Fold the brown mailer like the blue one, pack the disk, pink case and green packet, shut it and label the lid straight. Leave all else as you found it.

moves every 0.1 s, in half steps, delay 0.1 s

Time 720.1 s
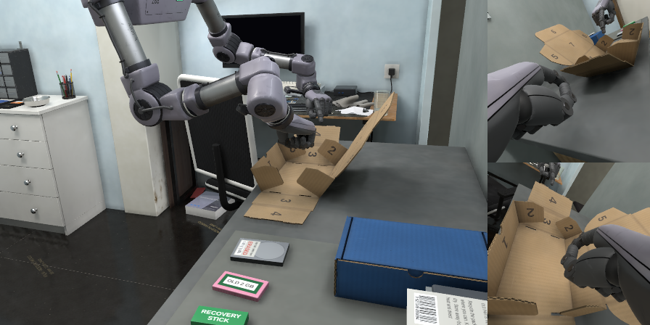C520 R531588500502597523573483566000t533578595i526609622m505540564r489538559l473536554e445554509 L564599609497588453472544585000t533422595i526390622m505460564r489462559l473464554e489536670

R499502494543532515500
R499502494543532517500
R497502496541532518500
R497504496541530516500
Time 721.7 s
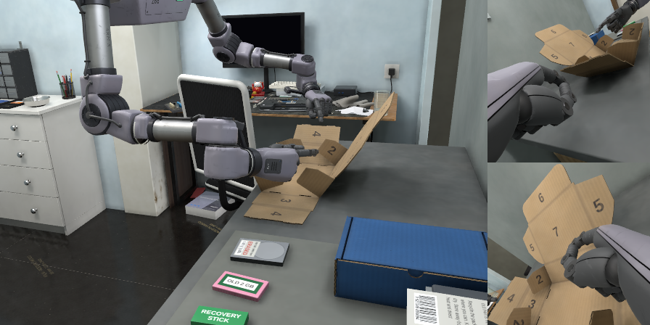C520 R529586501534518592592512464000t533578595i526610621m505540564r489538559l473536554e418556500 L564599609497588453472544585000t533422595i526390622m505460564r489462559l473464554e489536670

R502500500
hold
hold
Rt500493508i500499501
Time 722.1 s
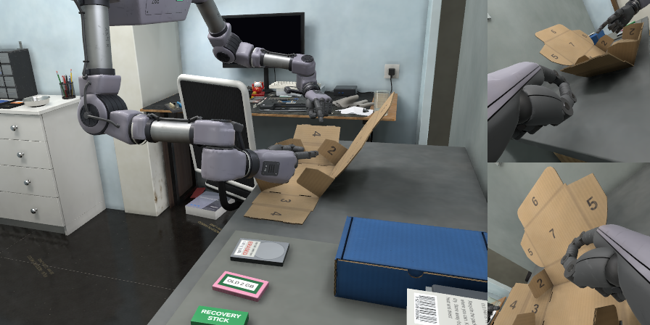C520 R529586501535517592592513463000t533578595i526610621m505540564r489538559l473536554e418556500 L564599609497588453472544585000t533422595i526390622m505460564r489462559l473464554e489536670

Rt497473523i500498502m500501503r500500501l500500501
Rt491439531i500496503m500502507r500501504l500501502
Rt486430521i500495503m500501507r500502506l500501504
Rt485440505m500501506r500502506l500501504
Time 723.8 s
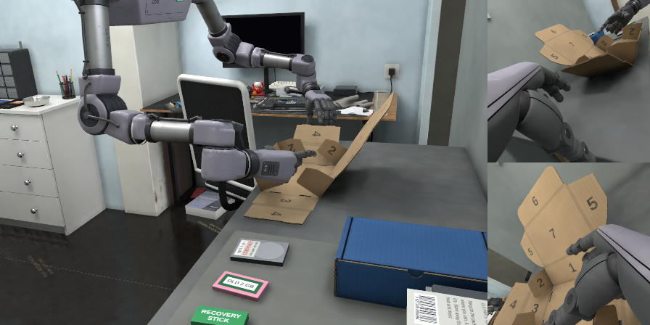C520 R529587501535517592592512463070t515488623i526603625m505544574r489540566l473538559e419556500 L564599609497588453472544585096t516509624i526395624m505400626r485403623l461403606e489536670

Lt499503499
Ll499497498
hold
hold
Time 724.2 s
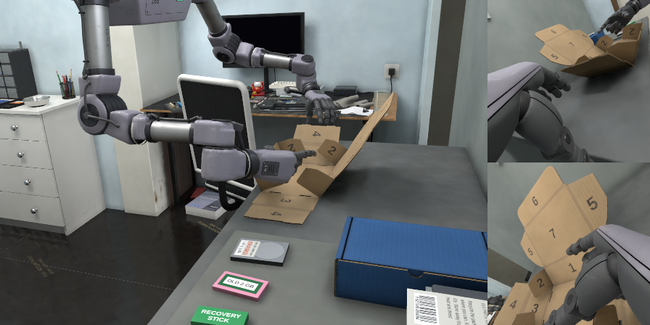C520 R529587501535517592592512463070t515488623i526603625m505544574r489540566l473538559e419556500 L564599609497588453472544585096t515512623i526395624m505394625r484394622l461400604e489536670

hold
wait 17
R500504498 L500500500500502500500t500497501i500501501l500499500
R496524486 L501500496500506498500t500492502i499509502m500504500r500504500l501504502
R494542475 L503500491499510496500t500489501i499512501m500507500r501507500l502507503
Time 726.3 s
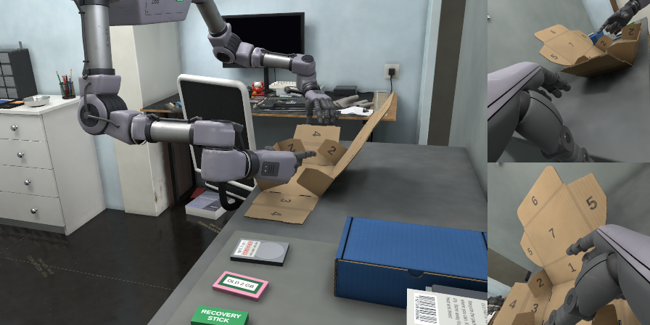C520 R529589500535517592592512463070t515488623i526603625m505544574r489540566l473538559e419556499 L564599609497588453474544586096t515509624i526398625m505395625r484395622l461402605e489537669

R497540478 L502498489499512496500t500488500i499513500m500510500r501509500l502509504
R499530492t500501500i500499500 L500498490497512496500t500490500i499509500m500510500r501510500l502508503
R500518500t500504501i500495500 L500498490497512496500t500490500i500505500m500510500r501510500l502508501
Rt500508501i499494499 L500500490499514496500t500495500i500505500m500510500r501510500
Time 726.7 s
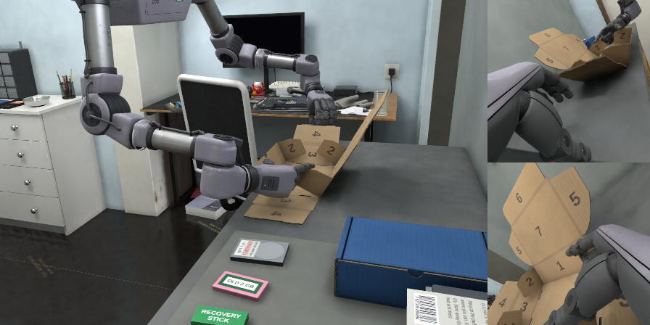C520 R529595497535517592592511463065t516490623i525596627m505544574r489540566l473538559e421555496 L564599606495588452483546587070t515494625i524412626m505408625r485408622l464414610e492538666

R498508500t499508501i500497499 L502498489499514496500t500495500m500505500r500505500
Rt499506500i501504498 L503498491497512496500i500504500m500505500r500505500
R498508502t498504500i500504499 L501498492497512496500t500497500i500501500m500501500
R498510502i500501499 L500498490499512496500t500493500i500504500m500502500
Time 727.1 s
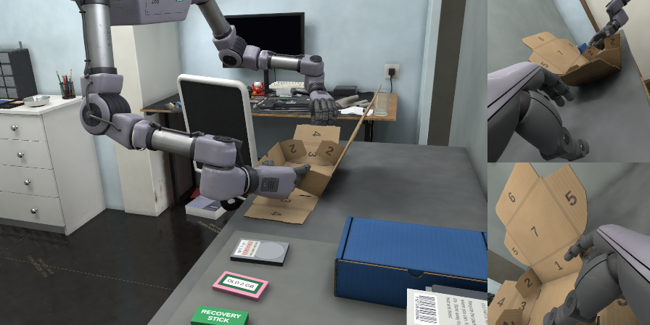C520 R529595497535517592592511463054t517498624i525592627m505544574r489540566l473538559e421555496 L564598604493587452493548587059t515490625i524416626m505415625r486416622l464416609e495539662

Rt499507501i500495500m500500497r500501498l500500498 L502496489499514496500t500501500i500501500
R498510502t499509501i500494500r500500497 L502498489499514496500t500502500m500502500
R498512502t499509501i500495500m500500497r500500497l500500497 L502498489497512496500
Rt498507500i500497500m500500497r500500497 L500498490497512494500
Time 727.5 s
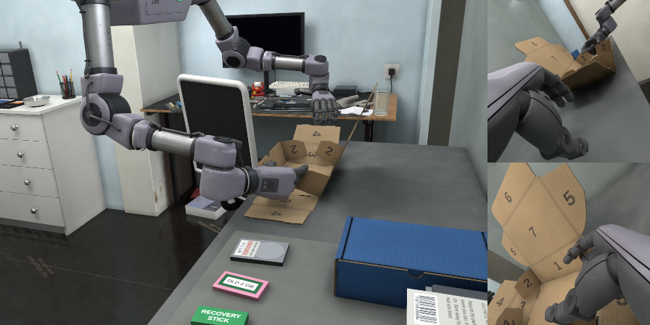C520 R529595497535517592592511463040t518507626i524581627m505544571r489540563l473538557e422555496 L564598601491587451503549587057t515489625i524417626m505416625r486416622l464416609e498541658

R500510502t498508499i500496499m500500497r500500497l500500498 L501496492499512496500
Rt498509498i500494498m500500497r500500497l500500498 L502498489499512496500
R501510504t498509498i500495498m500500497r500500497l500500498 L502498488499514496500
R498510502t498503499i500501500m500500497r500501497l500501498 L500498490499514496500
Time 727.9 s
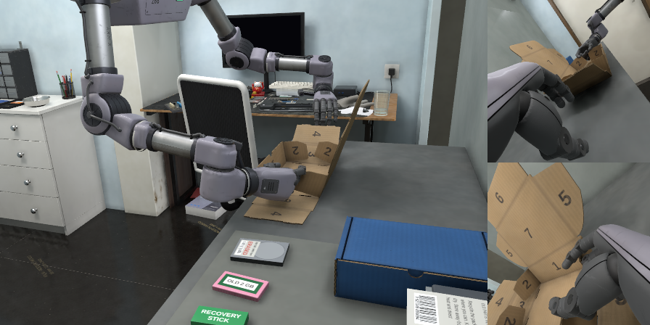C520 R529596497535517592592511463024t517518624i523571624m505544567r489540560l473538554e422555496 L565598599490587451513550586058t515490625i524417626m505417625r486416622l464416609e501541654

Rt498499500i501505501r500501499 L500498490497512496500
R498510502t498504500i500499500m500501500 L500500488497510496500
Rt498507500i500495500r500501500l500501500 L498504488496506499500
R499512504t498508499i500495499m500500499r500501499l500501499 L496506486494502501500
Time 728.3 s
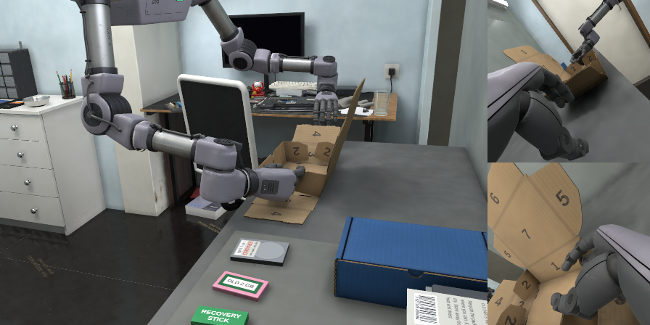C520 R529596497535517592592511463016t518524624i522566624m505545566r488541558l473539553e422555496 L565598596488586450520551584058t515490625i524417626m505417625r486416622l464416609e504542650

Rt498506499i500497500m500500498r500501498 L494510487494500501500
R500510502t497501500i500502501r500501499 L494510485494500501500
R500510500t497498501i500505502m500500501r500500501 L494510485494500501500
R500510502t497496501i501508502m500499502r500499502l500499502 L494510485494500503500
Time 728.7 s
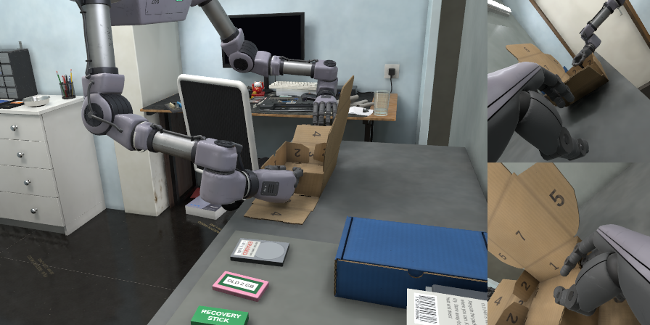C520 R529597497535517592592511463008t518529623i522560624m505545565r488543557l472540552e423555496 L563600593487583446520555581058t515490625i524417626m505417625r486416622l464416609e504543647

R498512502t497495501m500499503r500499503 L494510485492500503500
R498512502500498502500i501509501m500500504r500499503l500499503 L496508486494500501500
Rm500500504r500499503 L497504492496500501500
Rt497495501m500500503r500499503l500500502
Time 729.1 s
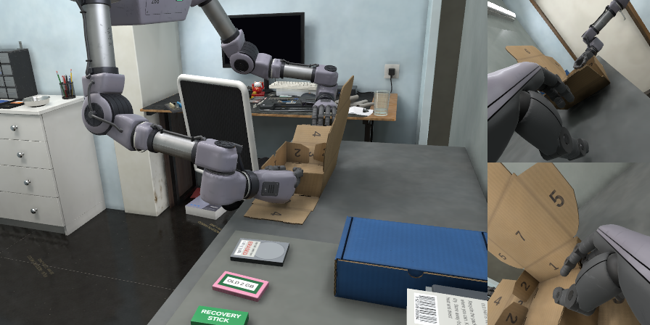C520 R529597497535517592592511463009t518528624i522560623m505544570r489541561l473538556e423555496 L562601590486581443519559578058t515490625i524417626m505417625r486416622l464416609e504544645

Ri501510502m500500502l500500502 L500500502500500500500
Rt497495500m500500502r500500502
L500500502
R499514504t496495500i501510502l500499501
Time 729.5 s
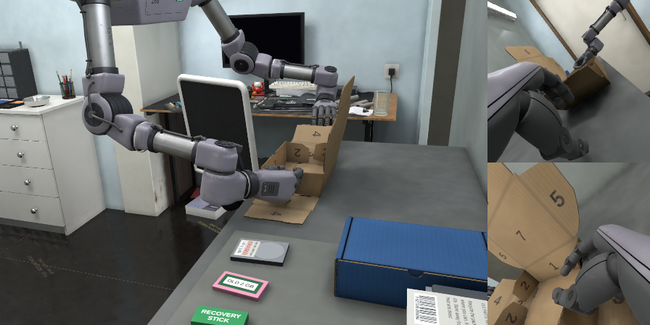C520 R529597497535518592592511463010t519527623i522561624m505544572r489541564l473538557e423555496 L562601590486581443519559579058t515490625i524417626m505417625r486416622l464416609e504544645

Rm500500501r500500501 L501500504
Rt496495501
L503498504
hold
Rl500500501
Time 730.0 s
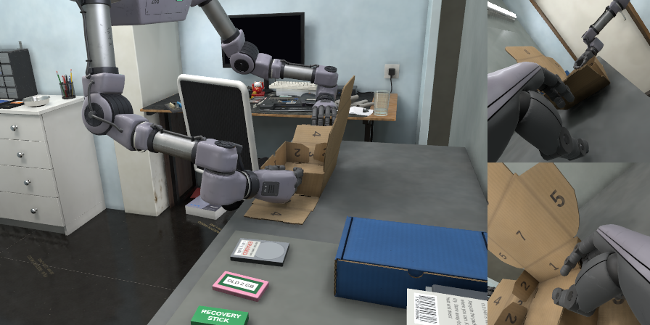C520 R529597497535518592592510463010t519527624i522561624m505544573r489540565l473537558e423555496 L562601590486581443519559579058t515490625i524417626m505417625r486416622l464416609e505544645

hold
R499514504503500508500
R500516502506500513500
R500518502509500517500
R500518500509498517500
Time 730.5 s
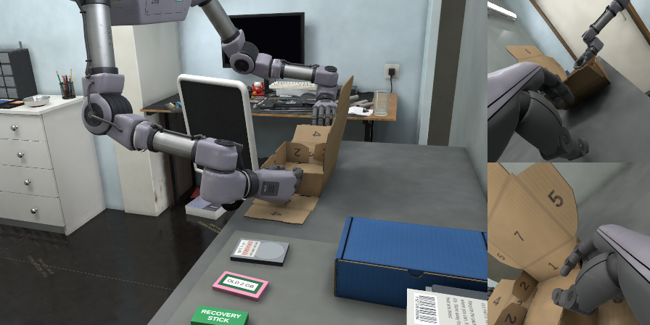C520 R529597497535518592592515463010t519527624i522560624m505544573r489540565l473537559e423555496 L562601590486581443519559579058t515490625i524417626m505417625r486416622l464416609e505544645

R498518500506498515500
R500518502 L500500502
hold
hold
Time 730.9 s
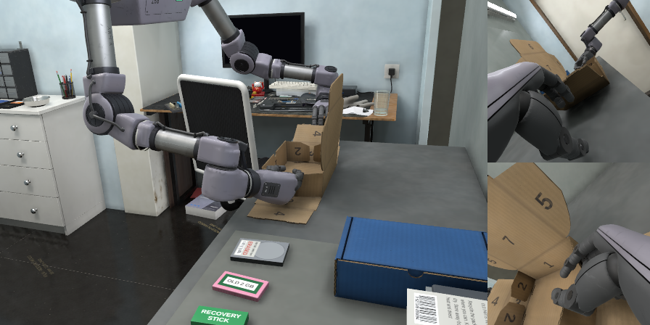C520 R529598496533517593591521464009t520526624i521557623m505544572r489540565l473537559e424555496 L562601590486581443519559579058t515490625i524417626m505417625r486416622l464416609e505544645

L493492481
L487484459500498500500
L484478450
L485474454502498500500
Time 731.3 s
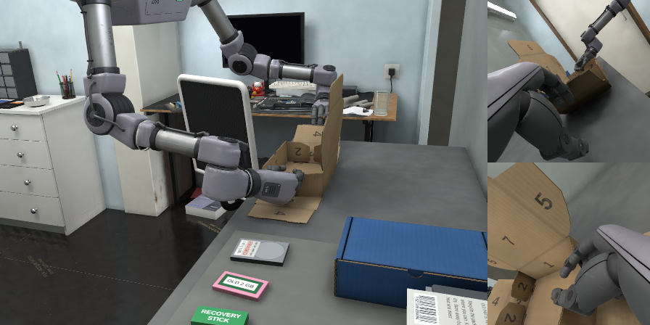C520 R529598496533518593591521464009t520526624i521557623m505544572r489540565l473537559e424555496 L560599584487581443518559579057t515490625i524417626m505417625r486416622l464416609e501546644

L485470458506498499500
L484464460508498499500
L485460458510500496500
L483464458512500496500m500499500
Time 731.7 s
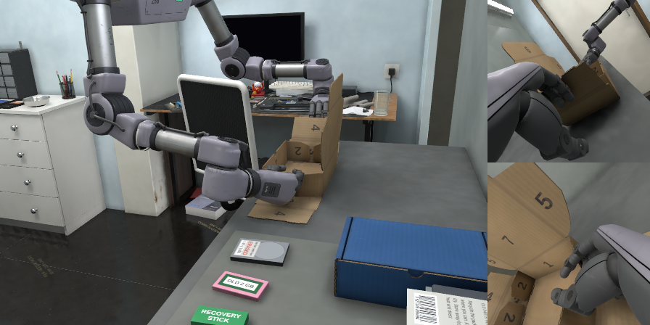C520 R529598496533517593591522464009t520526624i521557623m505544572r489540565l473537559e424555496 L557592575488584446518555582057t515490625i524417626m505417625r486416622l464416609e495549642

L483468454514500496500
L482472452516500497500
L482478450520500497500
L482480448521500495500
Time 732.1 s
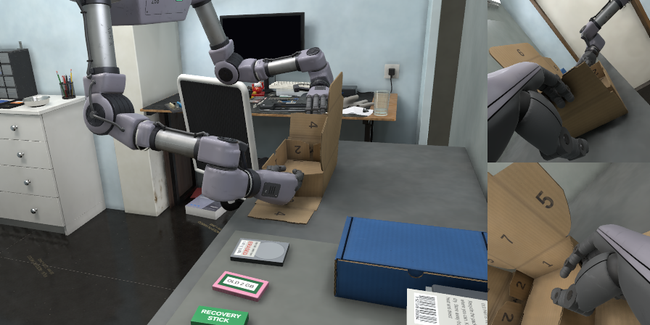C520 R529598496533517593591522464009t520526624i521557623m505544572r489540565l473537559e424555496 L553586565490589456519545587057t515490625i524417626m505417625r486416622l464416609e490553632

L482488448521500495500
L482496450521500495500
L482508452521500495500m500498500
L483520454520502497500i500497500m500499500
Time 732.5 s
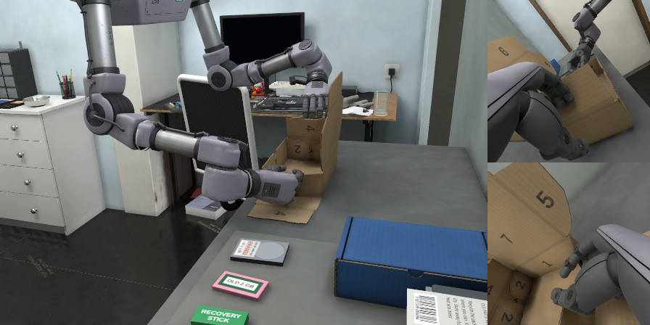C520 R529598496533517593590522463009t520526624i521557623m505544573r489540565l473537559e424555496 L549585554494595471520530593056t515490625i523421625m505417625r486416622l464416609e484555613

L486534460518502497500i501494500
L487542470517500495500i501493500
L491548481515500496500i501493500
L494550491514502498500
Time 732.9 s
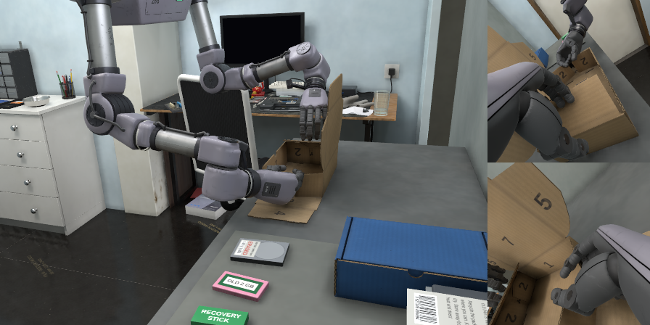C520 R529598496533518593591522464009t520526624i521557623m505544572r489540565l473537559e424555496 L547591547497599483521517596058t515490625i524417625m505416625r486416622l464416609e480554599

L498534498i500499500
Li500502500
Li500503500
hold
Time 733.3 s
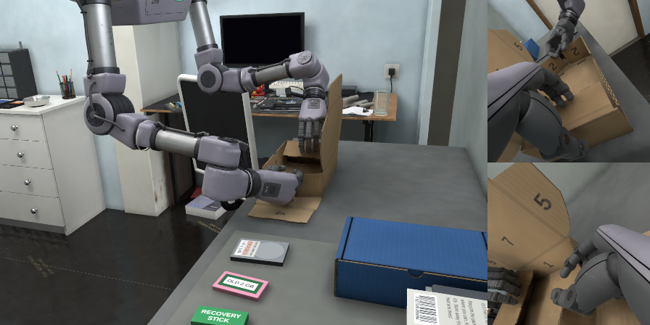C520 R529598496533518593591522464009t520526624i521557623m505544572r489540565l473537559e424555496 L546597546497599488522513597059t515490625i524415625m505416625r486416622l464416609e480554597

R499512504502500502500 L500504502t500499500i500502500m500502500r500502500l501503500
R505500503499498492500 L503510504504502497500t500495500i500505500m500505500r500505500l501507500
R510482500495496483500 L507516505506506497500t500492500i499508500m500508500r501508500
R508458497496496485500 L509520505508508499500t500490500i500505500m500510500r500505500l501506500
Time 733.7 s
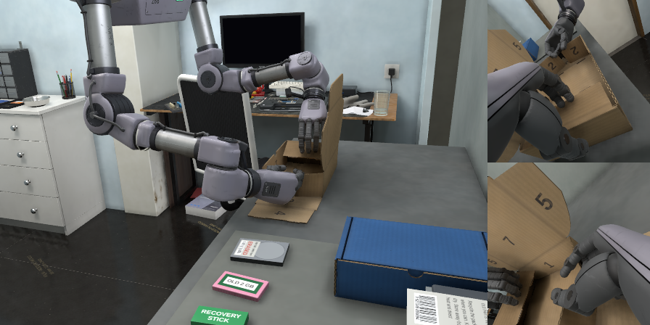C520 R530597496533518593592517464014t518525624i522564625m505544573r489540565l473537559e424555495 L547598547498599489523511597053t515487625i524420625m505418625r486420622l465421609e481554597

R498440490495496493500 L511522504508510499500t500496500i500505500m500499500r500505500l501505500
R483448468480488499500t500498500i500502500m500500501r500500502 L507522503506510499500t500501500i500504500r500504500
R473464444464480502500i500501500 L505522503504512499500t500495499m500502500r500504500l501503500
R468472428454474501500t500499500m500500501 L503522504502514500500r500501500l500501500
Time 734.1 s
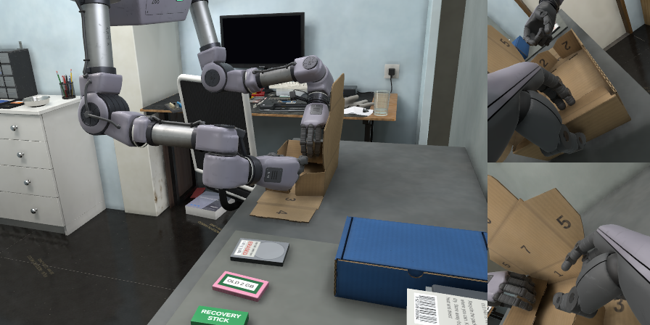C520 R528587492528527592595509469021t515522624i523571626m505544573r489540566l473537559e420553489 L548602548498600493530507595044t515482625i523426625m505419625r487426622l466427609e485553596

R464476429453474499500 L503520506502514500500t500494499i500502500m500505500r500501500l500502500
R463480431453474499500 L501520506t500495500i500503500m500504500r500501500l501503500
R465480435456476501500 L501520504502502500500t500496500i500504500
R479488459472484500500 L501516504502498498500t500497500i500504500m500503500r500501500l501503500
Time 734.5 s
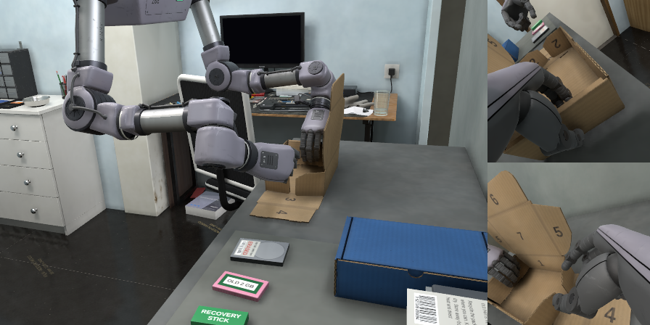C520 R520583476511558581599501485021t515521624i523571626m505544574r489540566l473537559e418548476 L549606548497600495537506593033t515475624i523427625m505426625r487428622l467430609e487552596

L501514504502494498500t500495499i500505500m500503500r500501500l501503500
R498502502 L501510504t500493498i500505499m500504499r500502500
L500506502500498500500t501492498i500506499m500504499l500502500
Lt501492499i500506499r500502500l500502500
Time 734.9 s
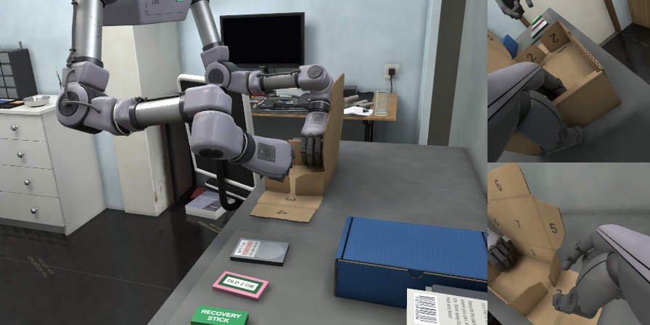C520 R518582472507565576600500490021t515521624i523571626m505544574r489540566l473537559e418547474 L549608549498600495535505594027t515472623i523430625m505430625r487429622l468433609e486552596

Li499507499m500503500
Lt501490498m500504500r500502499
Lt501488497i499509498m500505499r500502499l500501500
Lt501487496i499510498m500505499l500502500
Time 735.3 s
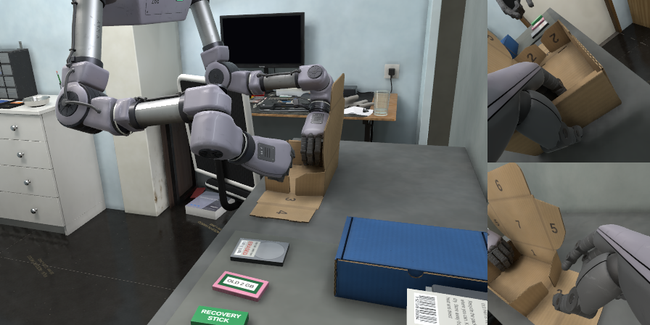C520 R518582472508564576600500490021t515521624i523571626m505544574r489540566l473537559e418547474 L549608549498600495535505594025t515471624i522431625m505430625r487431621l468435609e486552596

Lt501485496m500505499
Lt502484496i499510498m500505499
Lt502483495r500501500
Lt502482494i499511497m500506498l500501500
hold
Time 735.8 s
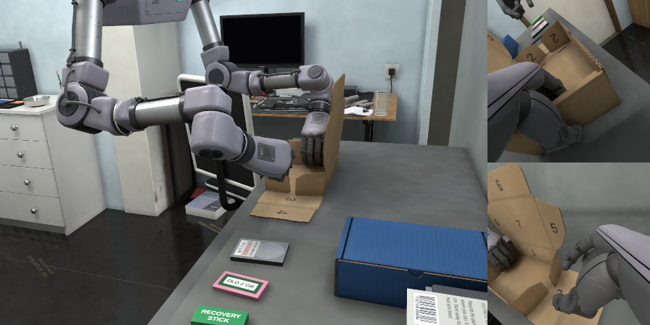C520 R518582472508564576600500490021t515521624i523571626m505544574r489540566l473537559e418547474 L549608549498600495535505594023t515470624i522432625m505432625r487432621l468436609e486552596

Lt502480493i499512496r500502500
hold
L500504500t502478492i499513496m500507498r500502500
hold
